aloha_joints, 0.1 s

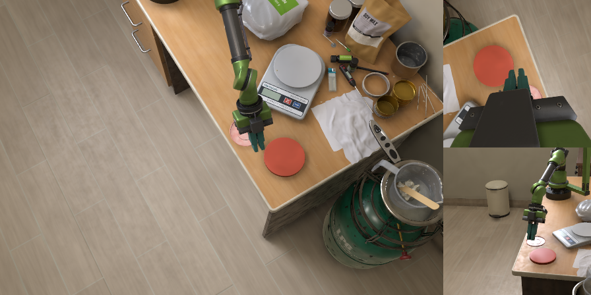R joints -55 60 -30 58 21 43 -19, 520 438 68, 43 29 -85, 56 -83 0, 8. Camera 980 493 1312, -32 -11 -94, -25 97 -3
[-0.967, 1.051, -0.518, 1.015, 0.371, 0.744, -0.338, 0.08]

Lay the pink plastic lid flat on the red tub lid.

[-0.943, 0.966, -0.464, 1.200, 0.400, 0.653, -0.414, 0.18]
